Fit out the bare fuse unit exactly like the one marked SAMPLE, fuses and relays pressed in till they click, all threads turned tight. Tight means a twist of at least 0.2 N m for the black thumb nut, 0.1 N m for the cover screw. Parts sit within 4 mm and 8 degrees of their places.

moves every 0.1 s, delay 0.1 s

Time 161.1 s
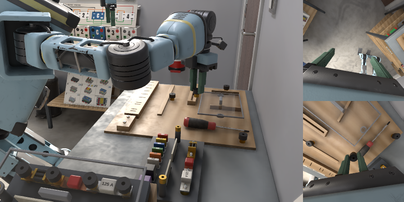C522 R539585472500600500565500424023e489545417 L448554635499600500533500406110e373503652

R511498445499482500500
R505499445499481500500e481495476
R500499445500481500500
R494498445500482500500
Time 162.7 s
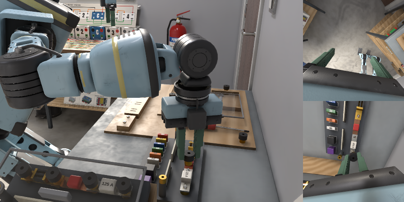C522 R521588383500600501598500520023e445541381 L448554634499600500533500406110e373503652

R499522497
R500512500
hold
hold
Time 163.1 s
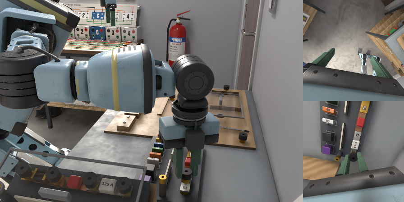C522 R520596382500600501597500524023e443541381 L448554634499600500533500406110e373503652

hold
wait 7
R500500500499500500500
R500502500
R500504500499499500500
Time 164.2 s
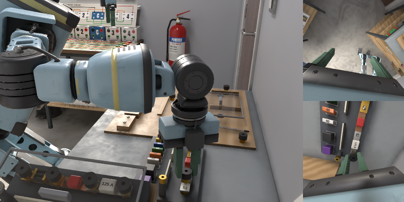C522 R521596382500600500597500524023e443541381 L448554634499600500533500406110e373503652

R500505499
R500506499
R500506500
R500506500
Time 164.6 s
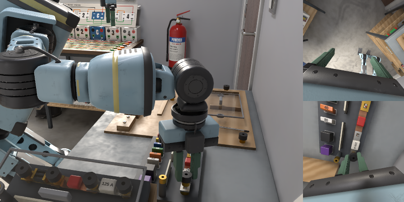C522 R521598381500600500597500524023e443541381 L448554634499600500533500406110e373503652

R500505500
R500505500
hold
R500500500
hold
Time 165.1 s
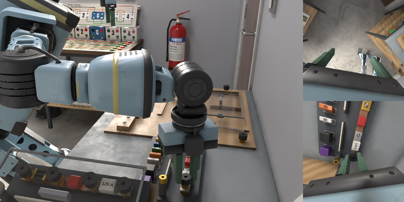C522 R520599381500600500597500524023e443542381 L448554635499600500533500406110e373503652

hold
hold
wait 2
R501500500500521500508
R501500500500543500500
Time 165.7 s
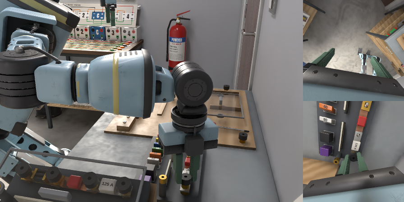C522 R520599381500600500597500524023e443541381 L448554634499600500533500406110e373503652

R501501500500551499500
R500501500500551499500
R500500500500551499500
R500500500500551500500
